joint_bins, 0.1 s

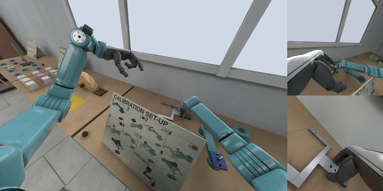R joints 64 7 -55 53 19 -64 48, 675 -103 15, 0 0 -100, 99 -10 0, 34, tips 15 23 124, 21 72 125, 4 72 125. L joints 70 38 -18 90 103 -90 33, 500 172 385, -41 -71 -58, -87 50 0, 43, tips 15 -7 124, 15 -87 126, 6 -43 74. Torso joints 285. Base. Head 17 39. Camera 159 25 551, 75 23 -63, 29 -96 0

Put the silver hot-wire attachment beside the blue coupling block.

130 130 130 136 131 121 125 51 128 128 128 129 127 128 128 128 128 128 128 128 128 128 128 128 113 128 128 128 128 128 128 128 128 128 128 128 128 128 128 128
